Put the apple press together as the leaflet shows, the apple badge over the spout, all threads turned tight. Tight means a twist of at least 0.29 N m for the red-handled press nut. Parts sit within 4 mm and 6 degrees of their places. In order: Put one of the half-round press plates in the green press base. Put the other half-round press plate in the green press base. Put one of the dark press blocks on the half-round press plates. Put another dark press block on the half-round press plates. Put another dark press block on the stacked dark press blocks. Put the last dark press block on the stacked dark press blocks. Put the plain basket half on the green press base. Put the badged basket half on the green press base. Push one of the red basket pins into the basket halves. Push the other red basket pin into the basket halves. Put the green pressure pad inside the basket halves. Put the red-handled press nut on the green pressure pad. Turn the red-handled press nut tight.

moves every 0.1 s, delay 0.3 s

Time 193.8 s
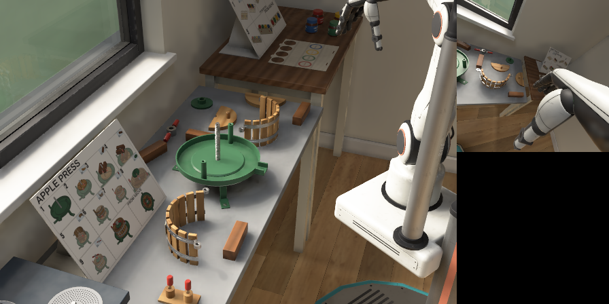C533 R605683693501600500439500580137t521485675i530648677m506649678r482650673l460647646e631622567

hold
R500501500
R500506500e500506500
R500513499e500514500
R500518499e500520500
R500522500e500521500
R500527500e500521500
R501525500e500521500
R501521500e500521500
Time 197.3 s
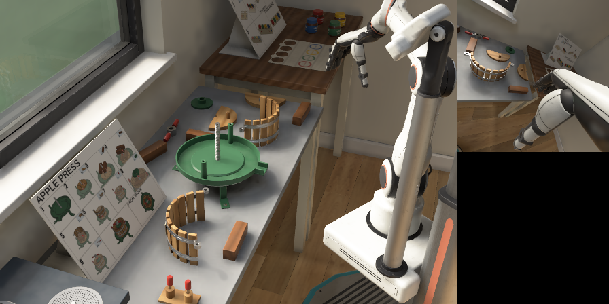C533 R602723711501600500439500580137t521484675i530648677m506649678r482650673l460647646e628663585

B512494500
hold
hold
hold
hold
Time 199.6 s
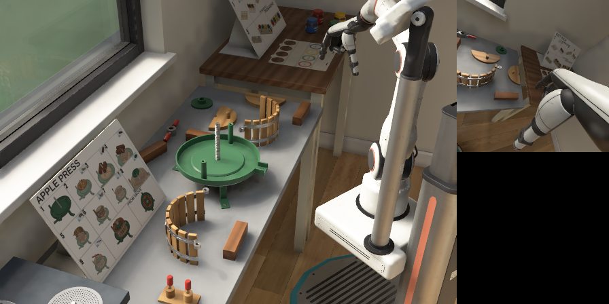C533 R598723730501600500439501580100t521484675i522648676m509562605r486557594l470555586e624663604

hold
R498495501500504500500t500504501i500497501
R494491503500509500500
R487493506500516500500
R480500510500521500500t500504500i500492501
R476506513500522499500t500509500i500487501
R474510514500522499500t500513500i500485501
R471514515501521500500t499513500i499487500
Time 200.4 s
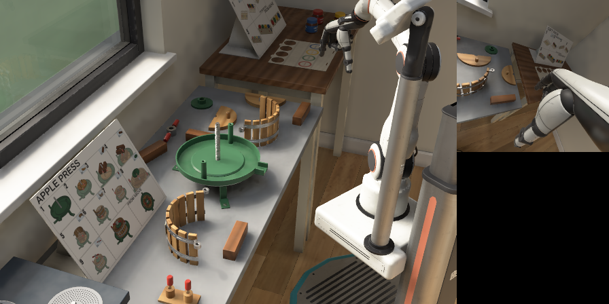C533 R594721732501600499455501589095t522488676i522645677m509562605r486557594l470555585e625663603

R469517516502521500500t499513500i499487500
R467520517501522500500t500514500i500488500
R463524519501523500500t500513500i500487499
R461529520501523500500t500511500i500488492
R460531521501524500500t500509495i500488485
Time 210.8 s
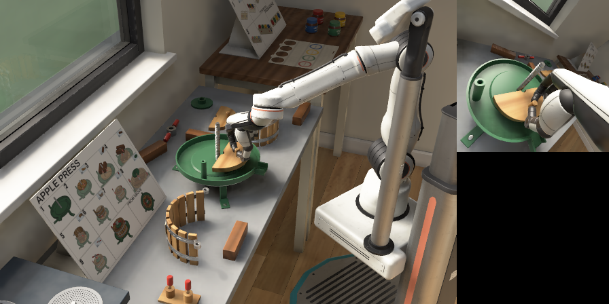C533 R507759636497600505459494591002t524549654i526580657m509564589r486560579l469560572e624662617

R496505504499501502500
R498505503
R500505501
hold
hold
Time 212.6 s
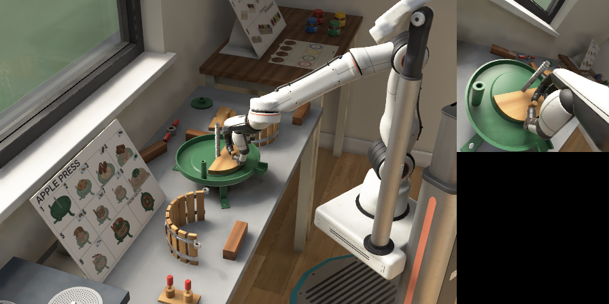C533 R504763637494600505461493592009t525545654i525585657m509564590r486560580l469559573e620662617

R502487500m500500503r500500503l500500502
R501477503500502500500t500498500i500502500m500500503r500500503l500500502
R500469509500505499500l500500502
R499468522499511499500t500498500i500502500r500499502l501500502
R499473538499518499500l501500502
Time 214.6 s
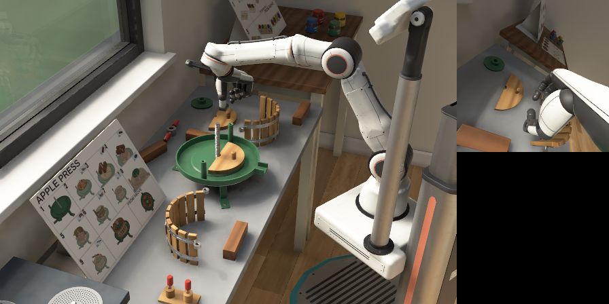C533 R500759715501600500548499588013t524542654i525591657m509561605r486557594l469555584e580677639

R501517514501508500500
R501511506501504500500
hold
R501499500
R501499499500500501500
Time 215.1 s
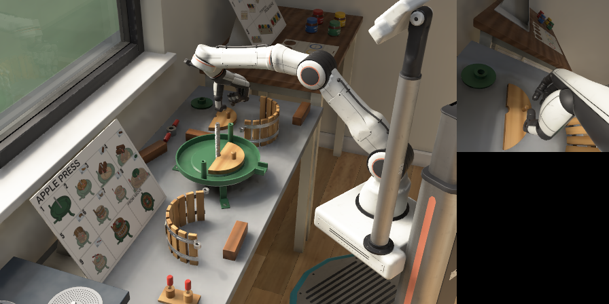C533 R499772733501600499570500572013t524542654i525591657m509561605r486557594l469555584e567693653

hold
hold
R501503499
R501509498
R501514498501500500500
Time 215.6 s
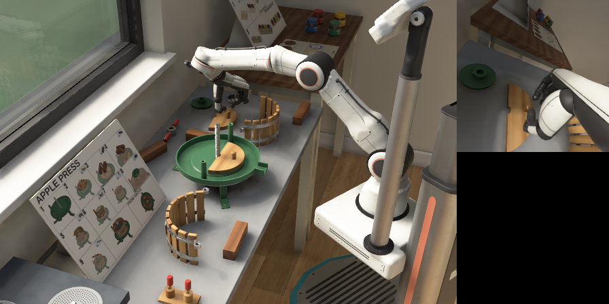C533 R499773733500600500570500571013t524542654i525591657m509561605r486557594l469555584e566693653

R501516499
R501513499
R501509499
R501504499
R501500500500500500500
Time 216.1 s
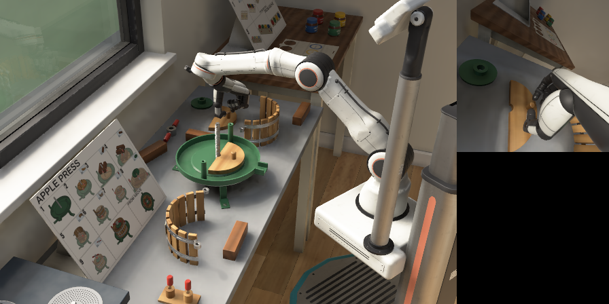C533 R499779733500600501571499571013t524542654i525591657m509561605r486557594l469555584e566694653

hold
R501499500t500503500i500497500
Rt500505500i500495500
hold
Rt500503500i501495500
Rt500502500i501495500
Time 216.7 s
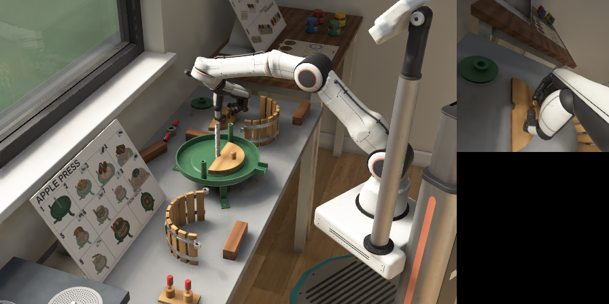C533 R499781733500600501570499571013t524543654i525591657m509561605r486557594l469555584e565694653

Ri501495500
Rt500502500i500498500
Rt500503500i500500499
Rt500501499i500497498
Rt501504498i501493497m500500497r500501497l501501497
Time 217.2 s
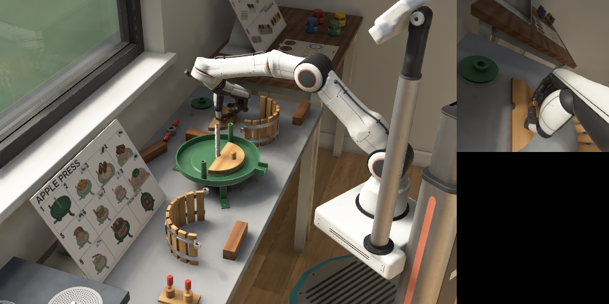C533 R499782733500600501570499571003t524548654i526583657m509561605r486557594l469555584e565694653

Rt501507497i502490496m500499495r500500496l501501496
Rt501508496r500500496
Rt501509496i502491496m500500495r500500496l501501496
Ri501491496m500500495r500500496
R501497500r500500496l501501497
R501492500m500500496r499501496l500501497
R501486500t501509496m500500496r499501496l500501497
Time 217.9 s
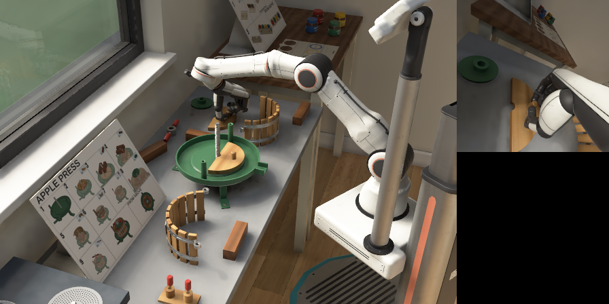C533 R499782733500600501570499571000t525549654i527581656m509561600r486557589l470557580e565694653

R501484500
R501486500m500501497r500501497l500501497
R501491499
Rm500502498r500502498l500501498
hold
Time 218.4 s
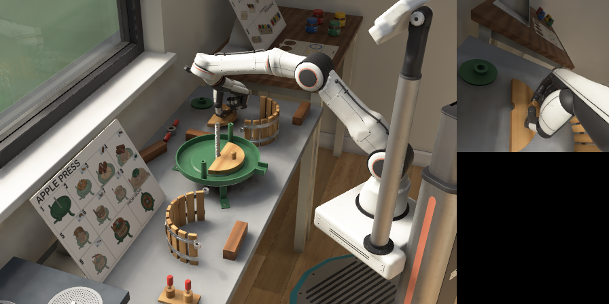C533 R499777733500600501570499571000t525549654i526581656m509561593r486558583l470558575e566694653

Rm500502498r499502498l500500499
hold
hold
R502498500
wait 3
R501492498500495500500
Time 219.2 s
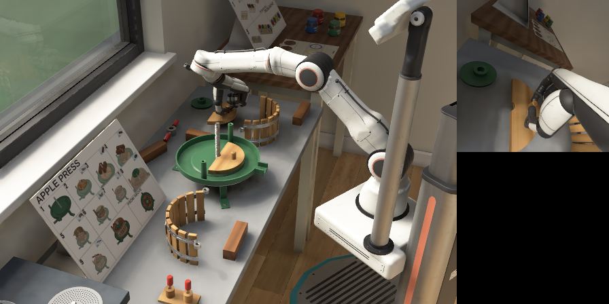C533 R499775733500600501570499571002t525549654i526581656m509564589r485560579l469559572e566693652

R500485495500489500500
R498478489501483501500
R497475484501479501500
R496474481500476501500
R496475480500473501500
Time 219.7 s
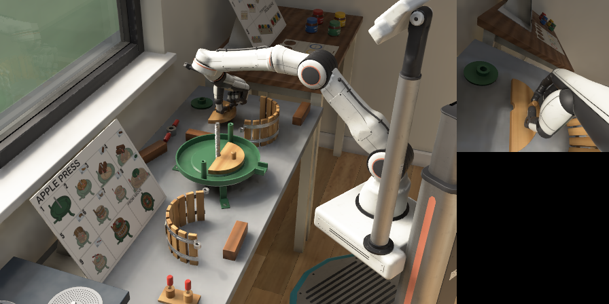C533 R499772732501600501565499576002t525549654i526581656m509564589r485560579l469559572e568690651

R495476477501472501500
R494474474501472501500
R494474473500472501500
R493474471499472501500
R493474469499472502500
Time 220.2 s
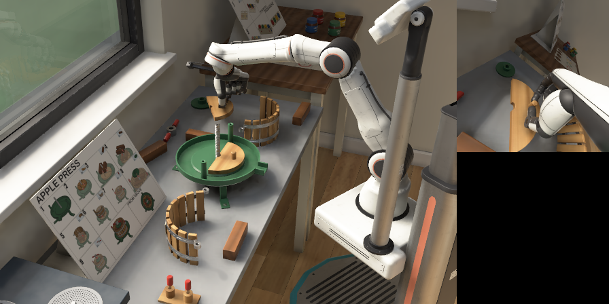C533 R496761723500600501527499596002t525549654i526581656m509564589r485560579l469559572e583675639

R492473468500472502500
R492473467500472502500
R491474466499472502500
R491475465498472501500
R491476465498473501500
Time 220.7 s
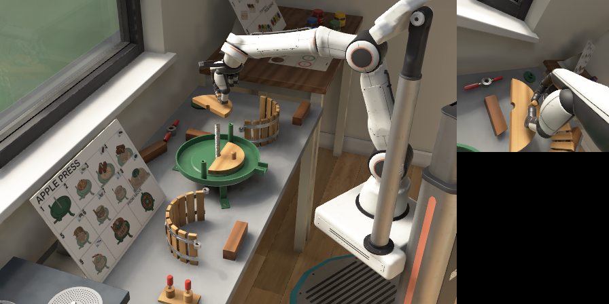C533 R491747705499600502468498595002t525549654i526581656m509564589r485560579l469559572e599666630

R491477465498472502500
R491477465498472502500
R491479467498472502500
R491482467498472501500
R492484468498472501500
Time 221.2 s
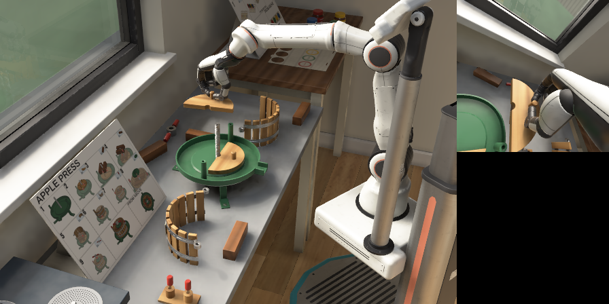C533 R486734685498600500424499565002t525549654i526581656m509564589r485560579l469559572e609663624

R491485468498472501500
R492488471497472501500
R492491471497471501500
R493494474497472501500
R494497476497472500500
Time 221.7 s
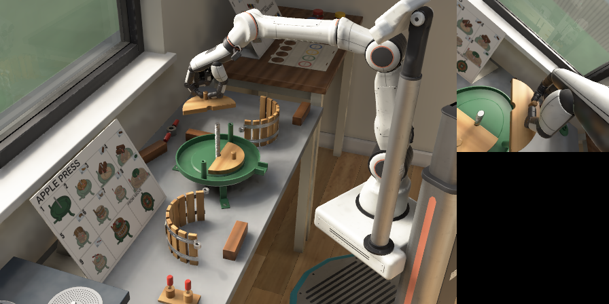C533 R480725668498600499402498518002t525549654i526581656m509564589r485560579l469559572e609663624

R494500478497472500500
R495504480497472500500
R496515482498473499500
R496528485498475499500
R497545490498484499500
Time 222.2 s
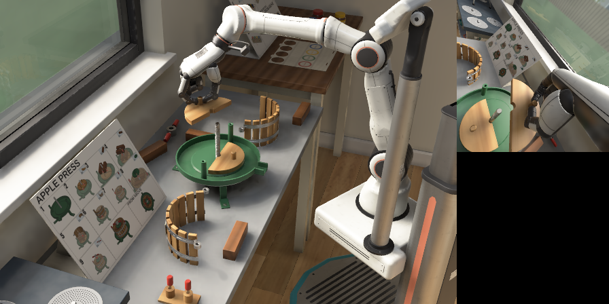C533 R476723653499600497407498464002t525549654i526581656m509564589r485560579l469559572e599666629

R500554497
R502555499
R502547500
R502533500
R502521500
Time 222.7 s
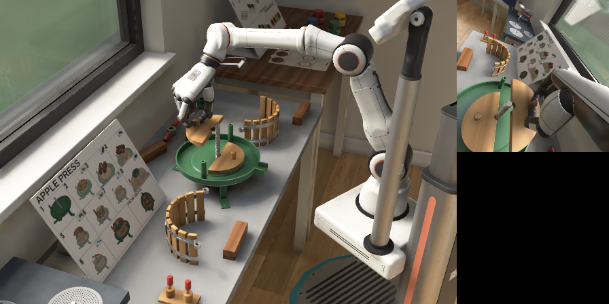C533 R474742647502600496425499434002t525549654i526581656m509564589r485560579l469559572e588671633

R501509500
R501502500
hold
hold
R504501499499499501500
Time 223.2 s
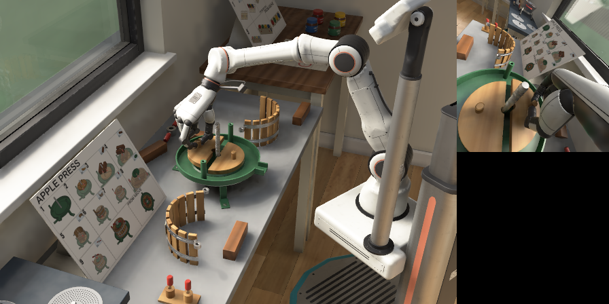C533 R474759647502600495425499434002t525549654i526581656m509564589r485560579l469559572e586672634

R507504499
R508506499499499501500
R507506499
R505507500499499500500
R503505500
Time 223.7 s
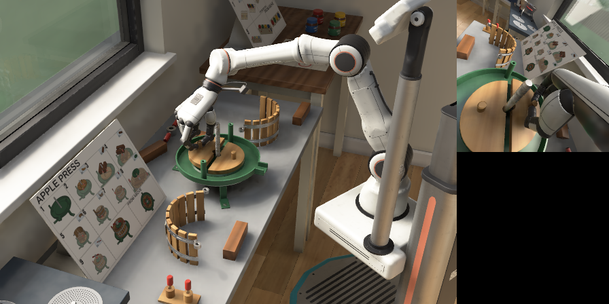C533 R476760646501600495425497434002t525549654i526581656m509564589r485560579l469559572e587672634

hold
R501499499
hold
hold
R501499500t500507497i502493497r500501500
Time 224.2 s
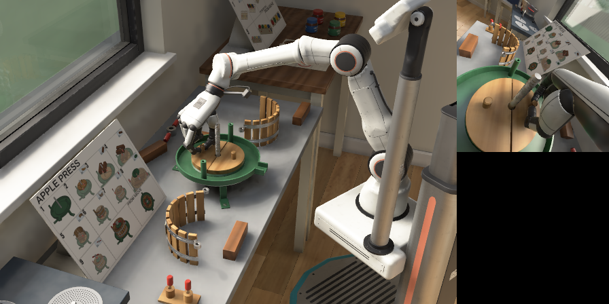C533 R477763646501600493426496433002t525550654i526581656m509564589r485560579l469559572e587672635

Rt500502499i501498499
Rt500499500i500501500r500500499
Rt500499500i499501500r500499500
Rt500498500i499502500
Rt500498500i499502500
Rt500496500i499504500
hold
Rt500499500i500504499m500498507r500500505l501498505
Ri500502500m500497510r500499505
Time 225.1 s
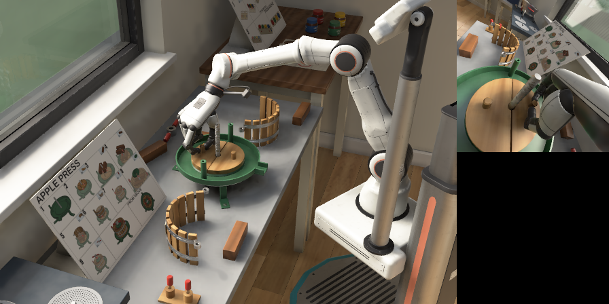C533 R477763646501600493426496433007t525547654i525584657m509564589r486560580l469559572e587672635

R501498500t500501501m500498512r500498511l501497508
R501491500m499500509r500498507l500499505
R502483500m499501506r500499506l500500504
R502474500r500500503l501500502
R501469499m500500502r500500503l501500502
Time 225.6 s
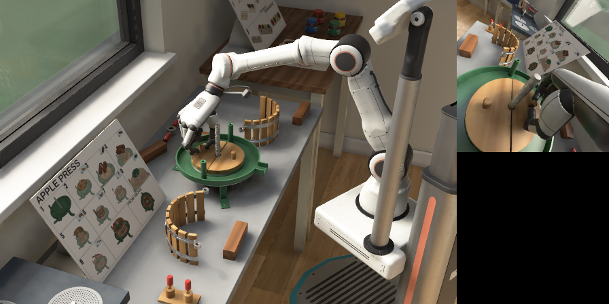C533 R477763646501600493426496433009t525545654i525588657m509561600r486558588l469556579e587672635

R501471499l501500502
R502481500l500500502
R501491500l500499502
hold
hold
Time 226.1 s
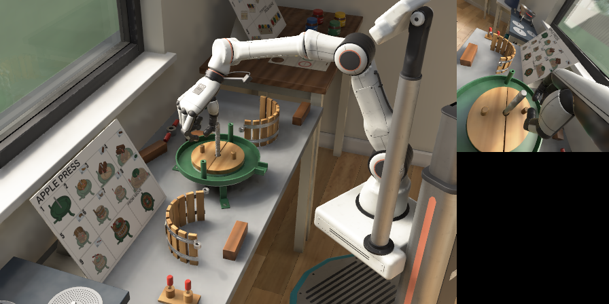C533 R477750646501600493426496433009t525545655i525589657m509561605r486557593l470556583e590670633

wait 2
Rt500495505i499505506m500500506
Rt500480518i499524519m499503528
Rt500457522i502544521m497531559
Rt499452515i505549512m499576564
Rt499462503i507534501m501575542
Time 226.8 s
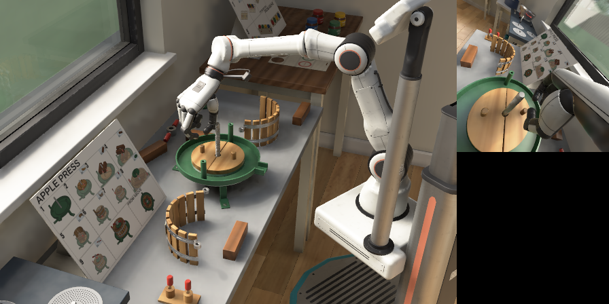C533 R477749646501600493426496433010t524544656i525590658m509561606r486557594l469555585e590670633

Rt497481498i508515498m503551513
Rt498490498i505505499m502524501
Rm501512500
hold
hold
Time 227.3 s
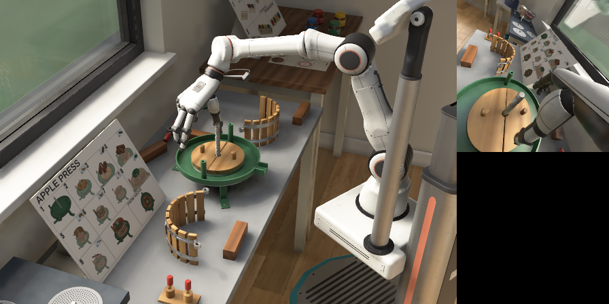C533 R477749646501600493426496433132t523489676i531647677m508637678r486557594l469555585e590670633

R500492500500504500500t500507502i500498501m500497500
R497485499500508500500t500510502i500493501m500492500
R490483498501516500500t500514501i500488501m500488500
R483486499502523500500t499512500i500488500m500488500
R477491500502526500500t499509499i500490499m500488500
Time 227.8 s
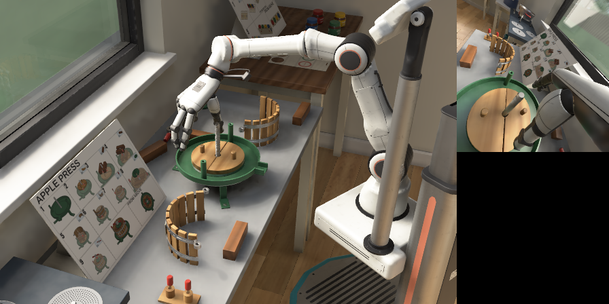C533 R477748646501600493424496435137t522485675i533648677m509649678r486557594l469555585e590670633

R473495501502527501500t500510500i500490500m500488500
R469501502502527501500t500512500i500488500m500488500
R466505503502526501500t500513500i500487500m500488500
R464510505502526501500t500511500i500489500m500488500
R464514507502526501500t500510500i500488500m500488500
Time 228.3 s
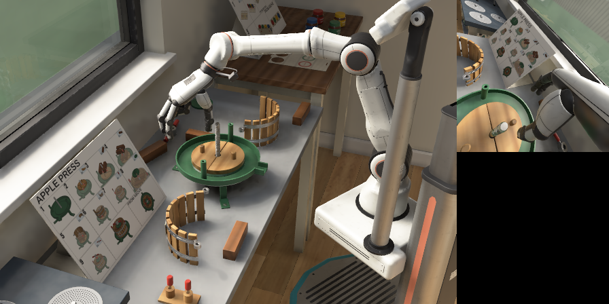C533 R466742646500600495404499471105t521504677i533630678m509630678r486557594l469555585e593668629

R463519510502526501500t500510500i500488500m500488500
R463523514503526500500t500509500i500488500m500488500
R465526518503526500500t500509500i500495500m500495500
R466530521503527500500t500508500i500495500m500495500
R472531523502522500500t500503500i500496500m500497500
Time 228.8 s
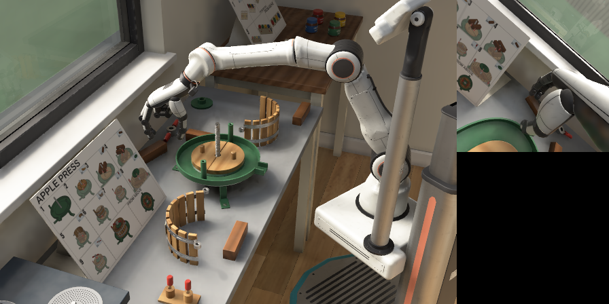C533 R446749650500600497402501521069t521521677i533611678m509611678r486557594l469555585e580674628

R478530524502515501500t500503500
R485524521502509501500t500502500m500498500l501500499
R492516514502505501500t500500499l501500500
R497508508t500501500
R500503503501501501500
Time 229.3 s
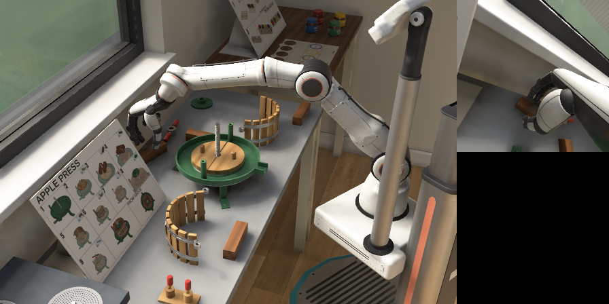C533 R429764662501600498419502559050t521531677i533601678m509602678r486557594l469555585e560690629

hold
hold
R501503501501500500500
R501508501
R501514501501500500500
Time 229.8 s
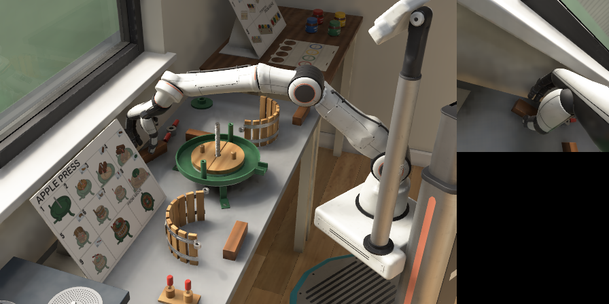C533 R427769666500600500422500563048t521532677i533601678m509601678r486557594l470555585e557694630

R501515501t500502500i500497500m500497500
R501511500t500504499i500498499m500498499
R501507500t500502500i500498500m500498500
R501503500t500504500i500498500m500498500
Rt500508498i500496499m500496499r500500496l500501497
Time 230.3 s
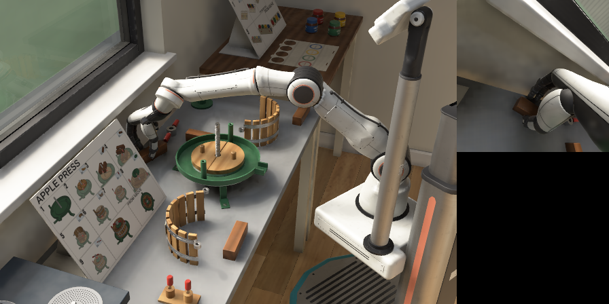C533 R427775666500600501422500563047t521533677i533600678m509601678r486557594l470555585e556695630

Rt500501500i500499500m500499500r499500500l500501500
Ri500499500m500498500r500500501l500500501
Rt500496501i500503501m500497501
hold
Rm500495500
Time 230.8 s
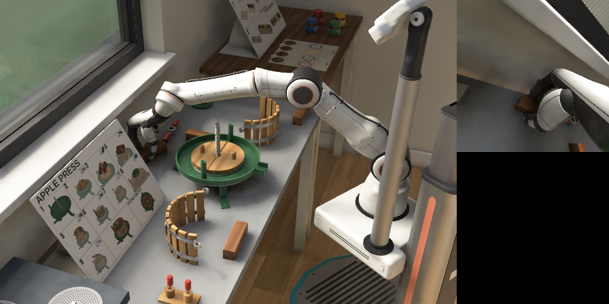C533 R426777666500600501422500563035t522540675i533596677m509596677r486557591l470556583e556695630

Rt500505499i500497499m500499499r500500499l500500499
Rt501512498i500493499m500497498r500500496l501500496
Rt501517496i499491498m500495497
Rt501513497r500500496l501501496
Rt500512497i499494498m499492497r500500496l501501496
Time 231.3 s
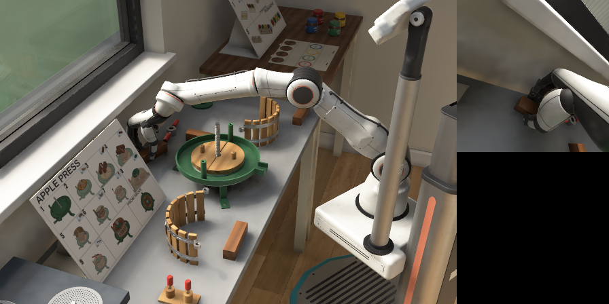C533 R426777666500600501422499563038t522536676i533598678m509592678r486557594l470555585e556695630

Ri500494499r500500496
R502497500t500512497r500501496l501501497
R502492500m500492498r500501496l500501497
R501486499
R501483499r499501496l500501497
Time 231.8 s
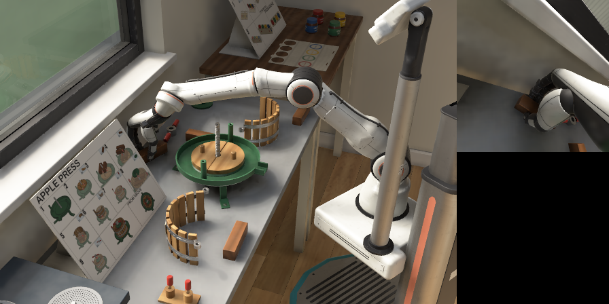C533 R426777666500600501422499563032t522541676i533594677m509593677r486557587l470557578e556695630

R501485499
R501491500
Rr500502498l500501498
hold
hold
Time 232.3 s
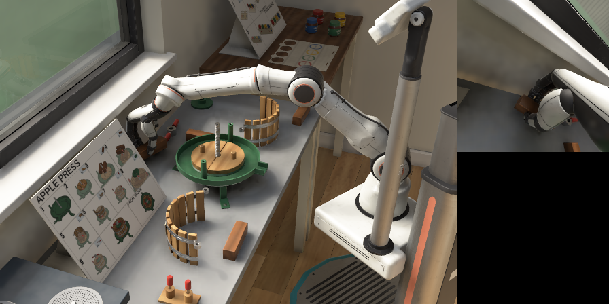C533 R427772666500600501422499563032t522541676i534593677m509593678r486558582l470558574e557694630

R505496493500498500500r499502499
R509492485500496500500
R514485478500493500500
R519479474500490500500
R525472470500484500500
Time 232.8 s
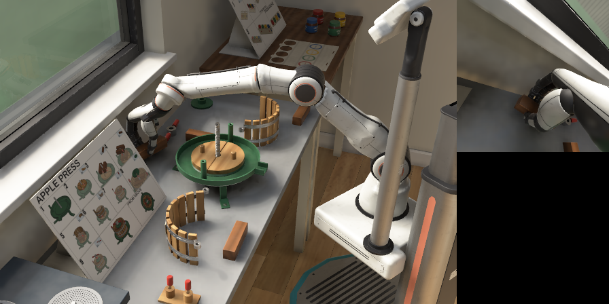C533 R428771664500600501421500561032t522541676i534593677m509593678r486561580l469559572e557693630

R529468470500478500500
R534464471500474500500
R536463474500474499500
R538461476499473499500
R538461479498473499500
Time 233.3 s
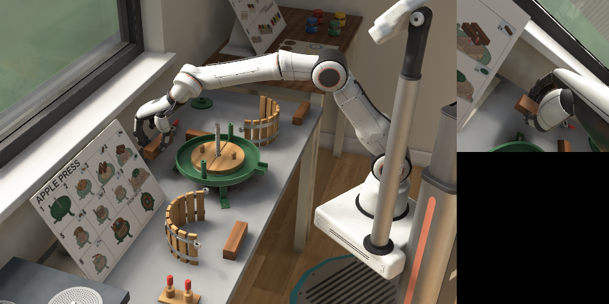C533 R440758649499600502407498536032t522541676i534593677m509593678r485561580l469559572e572679625

R539462481498473499500
R539464483499473499500
R538467485499473499500
R538470487499472498500
R536476489499473498500
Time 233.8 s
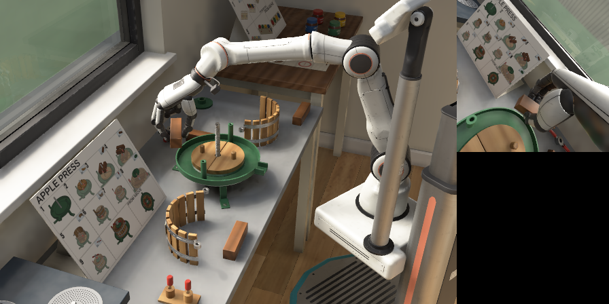C533 R460738637498600503401498486031t522541676i534593677m509593678r485561580l469559572e593668624

R535481491498473498500
R533487492498473498500
R530494494499473499500
R526503495499473498500
R523512496499473498500
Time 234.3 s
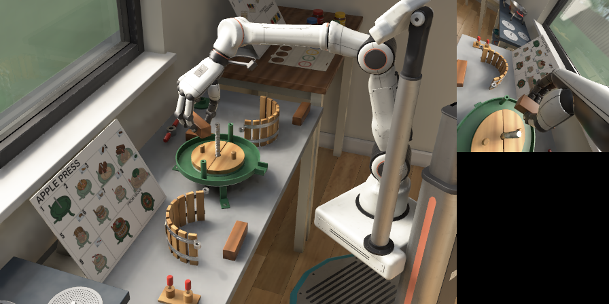C533 R480726631497600502421499439031t522541676i534593677m509593678r485561580l469559572e603664623

R518527497499476498500
R515538499500481498500
R509543500500488498500
R504541500499493498500
R502531500
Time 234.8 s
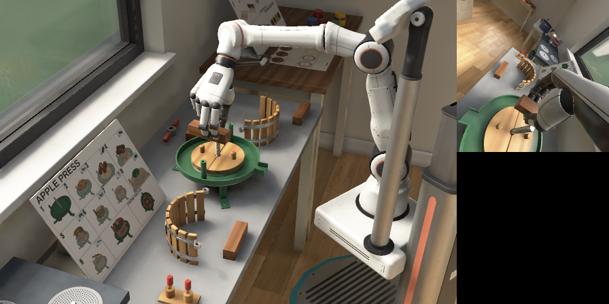C533 R492733628496600501458499409031t522541676i534593677m509593678r485561580l469559572e601665625

R502519500
R502507500
R501501500
hold
hold
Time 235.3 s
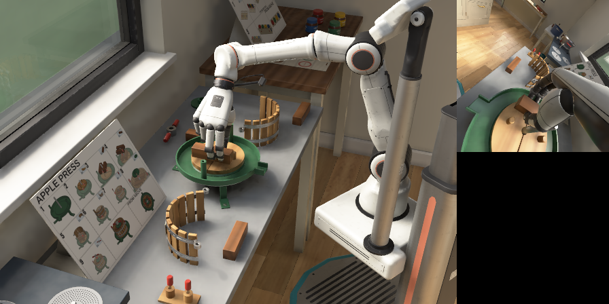C533 R494750628498600500467499406032t522541676i534593677m509593678r485561580l469559572e596667627

R502501503500499501500
R503504506500499502500
R503506507
R503506506
R502506504
R502504502500499501500
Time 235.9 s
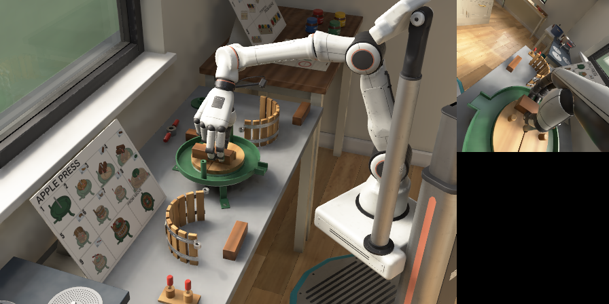C533 R494752629496600500468499405031t522541676i534593677m509593678r485561580l469559572e596667628

R501502500
R501500500
hold
hold
Rt500506499i499497499m500496499
